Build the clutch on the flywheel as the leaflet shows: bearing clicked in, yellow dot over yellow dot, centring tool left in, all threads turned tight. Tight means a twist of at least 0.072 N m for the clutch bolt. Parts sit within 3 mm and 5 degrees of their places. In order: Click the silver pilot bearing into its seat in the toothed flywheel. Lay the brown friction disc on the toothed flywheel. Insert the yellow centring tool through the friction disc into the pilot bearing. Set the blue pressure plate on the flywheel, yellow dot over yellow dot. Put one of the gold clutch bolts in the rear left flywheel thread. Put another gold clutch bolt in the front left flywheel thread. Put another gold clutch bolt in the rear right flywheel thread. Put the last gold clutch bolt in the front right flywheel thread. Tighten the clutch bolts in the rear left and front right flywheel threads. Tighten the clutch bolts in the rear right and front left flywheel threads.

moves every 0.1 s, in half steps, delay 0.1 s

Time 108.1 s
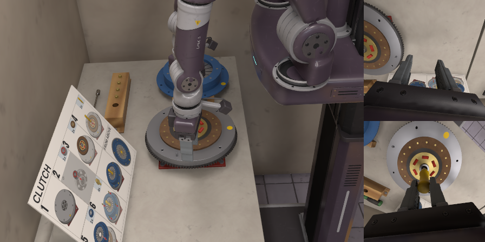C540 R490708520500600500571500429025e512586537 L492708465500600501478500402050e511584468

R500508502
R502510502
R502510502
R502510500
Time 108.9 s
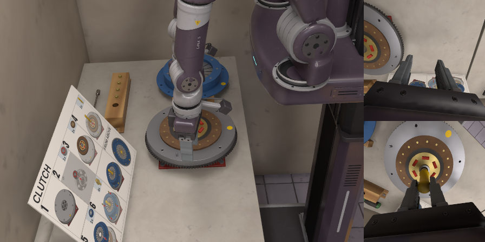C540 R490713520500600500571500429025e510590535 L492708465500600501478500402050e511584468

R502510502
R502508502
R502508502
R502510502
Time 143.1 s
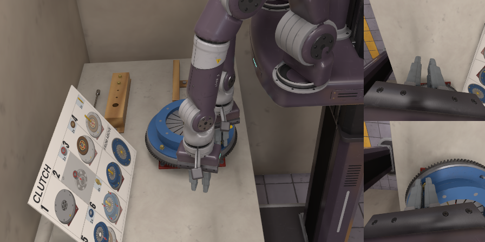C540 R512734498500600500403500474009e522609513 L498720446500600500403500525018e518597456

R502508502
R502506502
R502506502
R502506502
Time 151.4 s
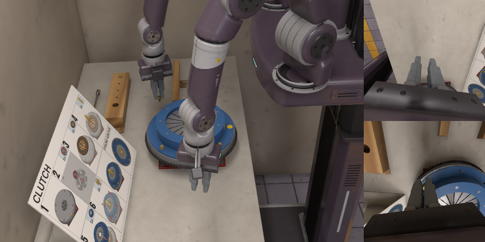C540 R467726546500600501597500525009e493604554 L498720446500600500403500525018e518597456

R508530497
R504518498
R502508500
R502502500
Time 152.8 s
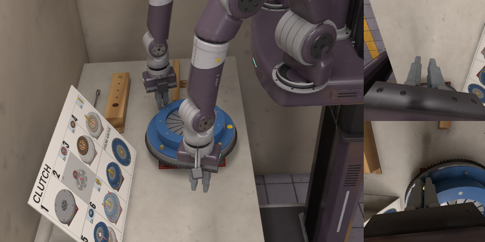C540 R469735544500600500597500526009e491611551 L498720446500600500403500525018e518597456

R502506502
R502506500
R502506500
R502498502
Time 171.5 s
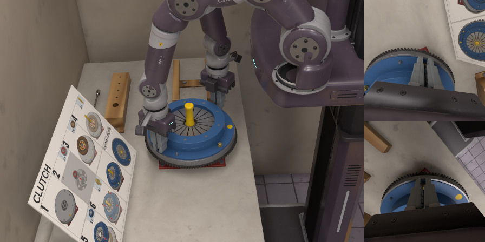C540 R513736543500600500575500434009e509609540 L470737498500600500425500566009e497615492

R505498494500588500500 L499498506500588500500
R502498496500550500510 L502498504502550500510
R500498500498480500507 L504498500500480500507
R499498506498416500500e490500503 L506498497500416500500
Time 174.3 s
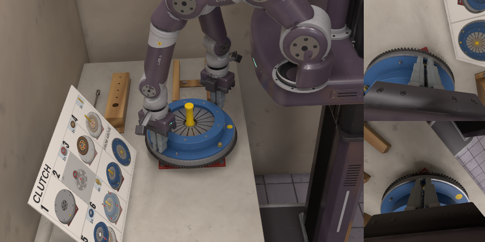C540 R513736543500600500575500433009e507609540 L470736498500600500425500566009e496614492

R505498494500586500500 L499500506500588500500
R502498496500548500510 L502500504500550500510
R500498500500480500507 L504500500500482500507
R497498506500416500500 L506500497502418500500
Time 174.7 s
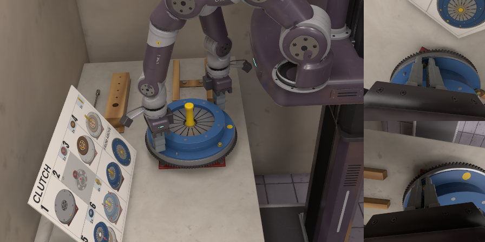C540 R513736542500600500534500406017e508610538 L469737499500600500466501594019e495615493

R497500508498388500500 L507498495502388502500
R497500506498388500500 L507498495500388500500
R498498504500414500500 L506498497500414500500
R498498502500444500500 L506498499500444500500
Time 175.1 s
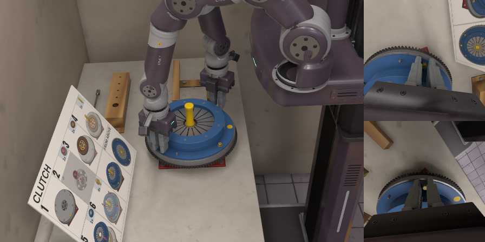C540 R512736543500600499590499457016e507610540 L470737498500600500410500544016e495614492

R498500500500472500500 L504498498500472500500
R502500500500498500484 L502498500500498500484
R504498498500548500500 L500498502500548500500
R506498497502594502500 L496498504500594500500
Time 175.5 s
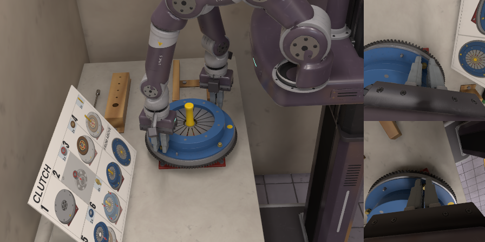C540 R512737544501600500595499468009e507610540 L471737498500600500405500533016e496614492

R507498495502614502500 L495500506500612500500
R507498495500612500500 L495500508500610500500
R505498494498586500500 L495498506500586502500
R504498496500556500500 L500498504500558502500
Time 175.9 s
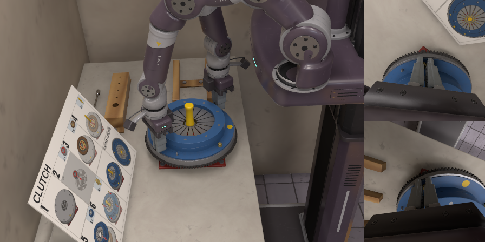C540 R513737543500600500543500410009e508610539 L469737499500600500457500590009e495615492

R502498498500528500500 L500498502500528500500
L500498502500508500500
R502498500500502500500
hold
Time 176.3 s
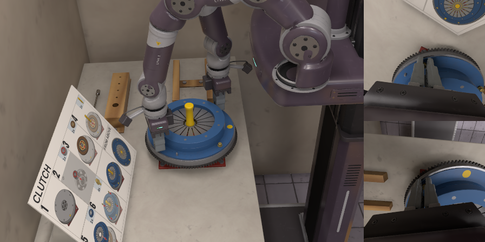C540 R513737542500600500526500403009e508610538 L469737499500600500475500597009e495615493

hold
hold
R500498502500450500510 L502498498500450502510
R497498506498402500507 L505498494500402502507
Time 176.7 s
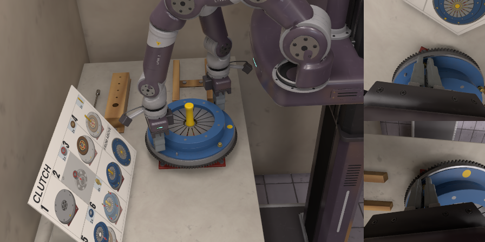C540 R513737542500600500530500405009e508610538 L469737499500600500470500595009e495615493

R495498508498384500500 L507498493500384500500
R495500508500388500500 L509498495500388500500
R498500504500414500500 L508498497500414500500
R500498502500444500500 L506498499502444500500
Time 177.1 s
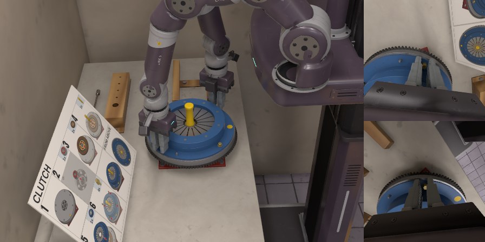C540 R512737544501600500590499457016e507610540 L470737498500600500410500543016e495614492

R500498500500472500500 L504498498500472500500
R502498500500500500484 L502498500500500500484
R504500498500548502500 L500498502500548500500
R506500497502592502500 L498500504500592500500
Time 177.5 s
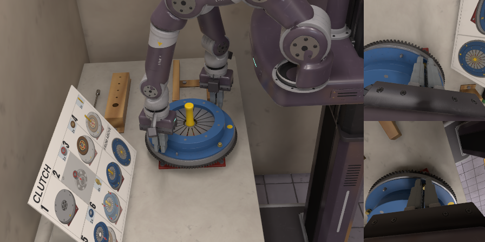C540 R512736544501600500595499468009e507609540 L470737498500600500406500533009e495614492

R507498495502614500500 L497500506498614500500
R507498495500614500500 L497498508498614500500
R505498494500588500500 L499498506500588500500
R502498496500548500510 L502498504500550500510
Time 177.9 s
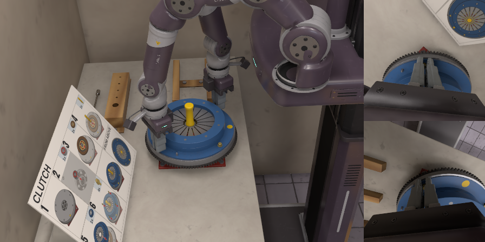C540 R513736543501600500543500410009e508610539 L469737499500600500456500590009e495614493

R500500500498480502507 L504498500500482500507
R497500506498416502500 L504500496502418500500
R497498508500388500500 L507500495502388500500
R495498506500388500500 L509498495500388500500
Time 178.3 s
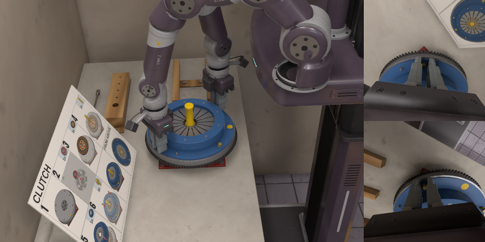C540 R513737543500600500567500425016e508610539 L470737499500600500434500575016e495614492

R498498504500414500500 L508498497500414500500
R500500502500444500500 L506498499500444500500
R500500502500472500500 L504498498500472500500
R500498500500498500484 L502498500500498500484
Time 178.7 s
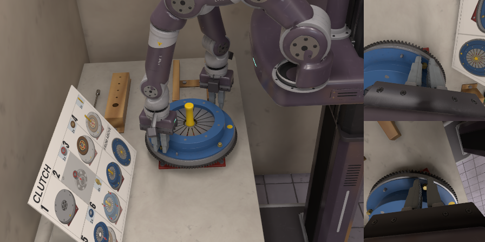C540 R512737544500600500596500473016e507610540 L471737498500600500404500528016e495614492

R504498498500548500500 L498498502500548500500
R506498497500594500500 L498498504498594500500
R507498495500614500500 L497498506498614500500
R507498493502612502500 L497498508500612500500
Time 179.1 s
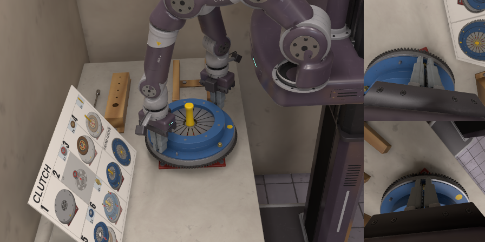C540 R513737543501600500575499434009e507610540 L470737498500600500425500566009e495614492

R505498494500588502500 L499498506500588500500
R502498496498550500510 L502498504500550500510
R500498500498480500507 L504498500500480500507
R497498506500416500500 L506500497502416500500
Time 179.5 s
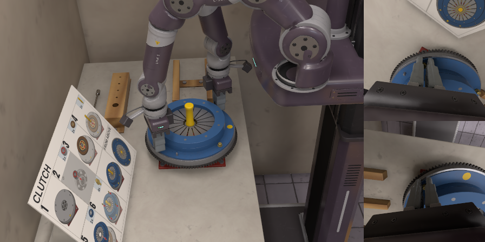C540 R513737542500600500540500409016e508610538 L469737499500600500459500591016e494614493

R497500508500388500500 L507500495502388500500
R495500506498388500500 L507498495500388500500
R496498504498414500500 L506498497500414500500
R498498502500444500500 L506498499500444500500
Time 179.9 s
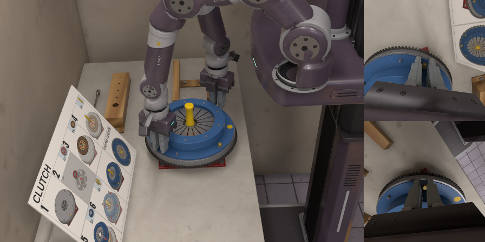C540 R512737544501600499590499457016e507610540 L470737498500600500410500543016e494614492

R500498500502472500500 L504498498500472500500
R502498500500498500484 L502498500500500500484
R504500498500548502500 L498498502500548500500
R506500497502594502500 L494498503500592500500
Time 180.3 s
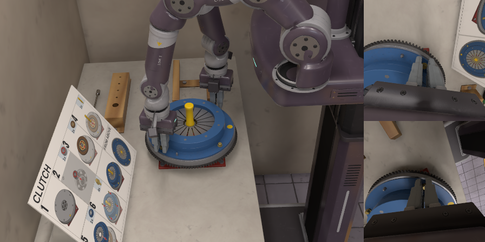C540 R512736544501600500595499468009e506610540 L470737498500600500405500533009e495614492

R507500495500614500500 L497498506500614500500
R507500495500612500500 L497498508500614500500
R505500494500586500500 L499498506500588502500
R502500496500550500510 L502498504500548502510
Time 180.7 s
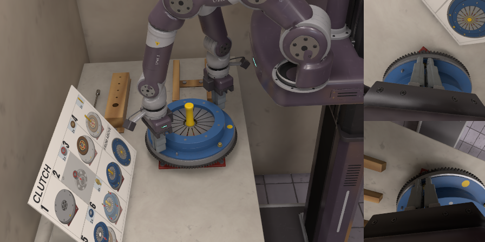C540 R513736543500600500543500410009e508610539 L469737499500600500457500590009e494614493

R500500502500480500507 L504498500500478500507
R499500506498416500500e496500504 L506500497500416500500e507504495
R497498506498388500500 L507498495500388500500
R497498506500388500500 L509498495502388500500
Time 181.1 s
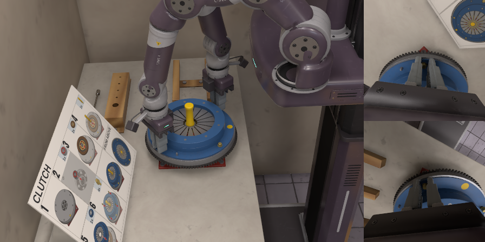C540 R513737543500600500566499425016e507610539 L470737499500600500434500575016e495615493

R498498504500412500500 L506498497502414500500
R498500504500444500500 L506500499500444500500
R500500502500472500500 L504498498500472500500
R502498500500500500484 L502498500500500500484
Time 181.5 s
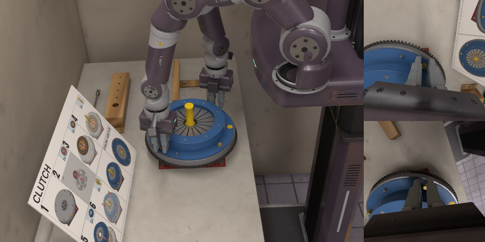C540 R512737544500600500596499473016e506610540 L471737498500600500404500527016e495614492

R506498499500548500500 L498498502500548500500
R506498497500594502500 L498498504498594500500
R507498495502614500500 L497498506498614500500
R507498493500612500500 L497498508500612500500
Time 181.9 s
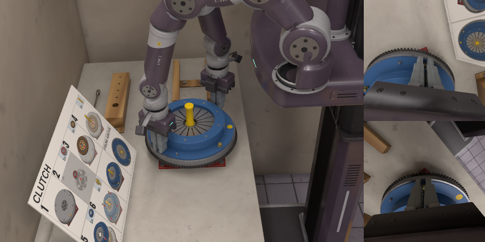C540 R513737543500600500575500433009e507610539 L470737498500600500425500566009e495614492

R505498494500586502500 L499498506500588500500
R502498496500556500500 L502498504500558500500
R502498498500528500500 L502498504500528500500
L502498502500510500500
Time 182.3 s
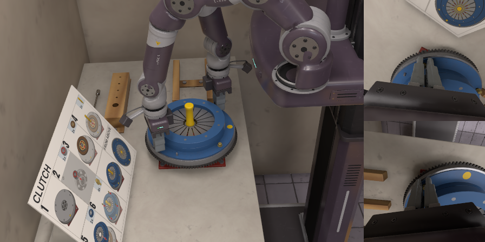C540 R513737542501600500527500404009e507610538 L469737499500600500473500596009e495615493

hold
hold
R500498502498452500510 L504498498500450500510
R497498506498402500507 L507498495500402500507
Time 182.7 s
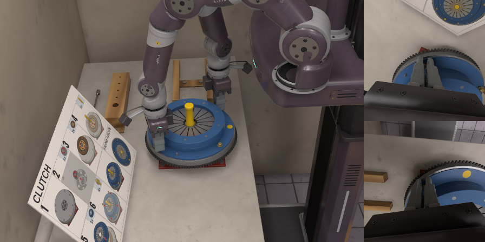C540 R513737542501600500530500405009e508610538 L469737499500600500470500596009e495615493

R495498508500384500500 L509500495500384500500
R495500508500388500500 L509498495500386500500
R498500504500414500500 L506498497500412500500
R500498502500444500500 L504498498500444500500
